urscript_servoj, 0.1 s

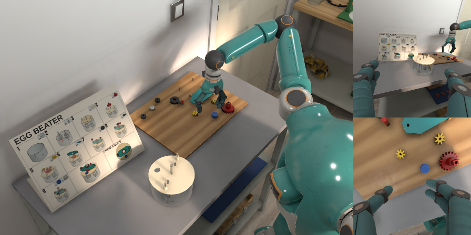R joints 92 125 -81 128 -74 77 6, 297 -450 113, 0 0 -100, -96 -28 0, 66, tips 0 -48 146, 12 36 147, -12 34 147. L joints 24 41 18 117 -69 66 -135, 453 196 198, 36 -93 -7, -93 -37 0, 126, tips 0 75 145, 12 -74 147, -12 -74 147. Torso joints 448. Base. Camera 572 609 1170, -9 -69 -72, -99 13 0
servoj([1.6062, 2.1865, -1.4189, 2.2385, -1.2930, 1.3387, 0.1097]) # right
rq_move(122) # right
set_thumb([0.000, -0.048, 0.146]) # right
set_index([0.012, 0.036, 0.147]) # right
set_middle([-0.012, 0.034, 0.147]) # right
servoj([0.4269, 0.7156, 0.3103, 2.0418, -1.2075, 1.1530, -2.3585]) # left
rq_move(0) # left
set_thumb([0.000, 0.075, 0.145]) # left
set_index([0.012, -0.074, 0.147]) # left
set_middle([-0.012, -0.074, 0.147]) # left
set_torso([0.448])
set_base([0.000, 0.000, 0.0000])

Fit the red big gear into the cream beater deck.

servoj([1.5658, 2.2369, -1.4729, 2.2260, -1.3172, 1.2828, 0.0185]) # right
rq_move(152) # right
set_thumb([0.000, -0.038, 0.146]) # right
set_index([0.012, 0.031, 0.147]) # right
set_middle([-0.012, 0.029, 0.147]) # right
servoj([0.4286, 0.7167, 0.3108, 2.0414, -1.2074, 1.1531, -2.3570]) # left
